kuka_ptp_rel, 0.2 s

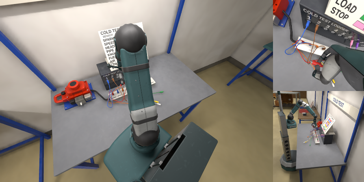R joints 29 28 108 49 15, 432 -182 209, -50 46 -73, 52 -52 -68, 2, tips 18 34 106, 19 57 107, 7 45 62. Torso joints 747. Base. Head -46 54. Camera -8 120 850, 42 -42 -81, -71 -70 0

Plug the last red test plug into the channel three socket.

PTP_REL {A1 0.49, A2 -0.94, A3 1.42, A4 -3.80, A5 11.37}
GRIP(0.0)
SET_thumb({thumb_x -0.1, thumb_y 2.6, thumb_z -1.6})
SET_index({index_x 0.1, index_y -2.1, index_z -1.5})
